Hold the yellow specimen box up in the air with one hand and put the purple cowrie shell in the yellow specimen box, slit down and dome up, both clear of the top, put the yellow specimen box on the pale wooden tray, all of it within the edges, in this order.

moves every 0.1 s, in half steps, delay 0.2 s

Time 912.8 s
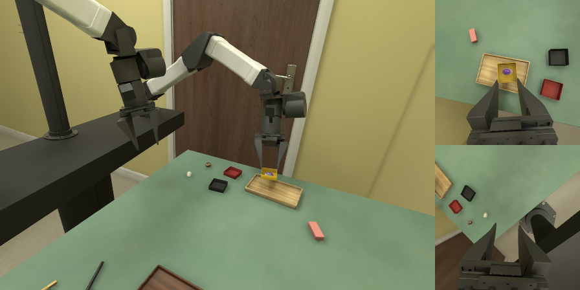C524 R460561368523597493405522479045 L539576372493587451402504522039

L498544498506500504500
L496544494504500504500
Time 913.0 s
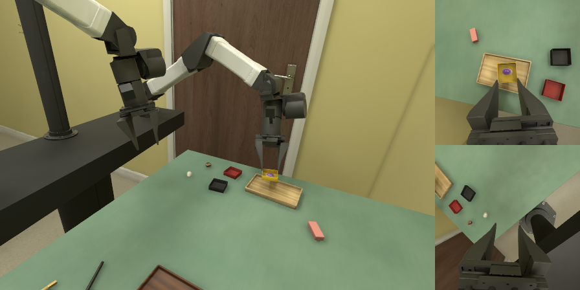C524 R460561368523597493405522479045 L539577372493587451402505521039

L495536490
L497528492
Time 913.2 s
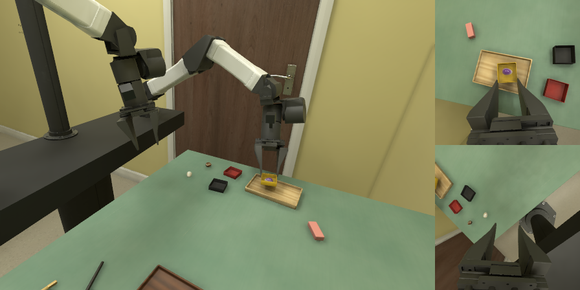C524 R460561368523597493405522479045 L539581372492588452402503521039

L500520494
L498516498
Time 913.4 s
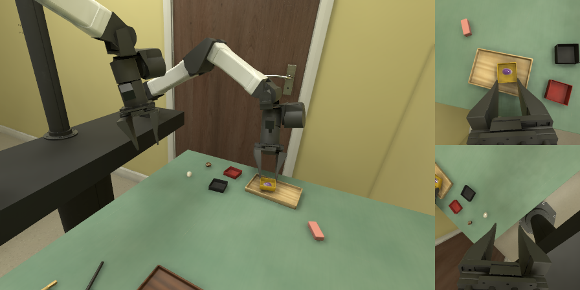C524 R460561368523597493405522479045 L539584371492588452402502521039

hold
hold
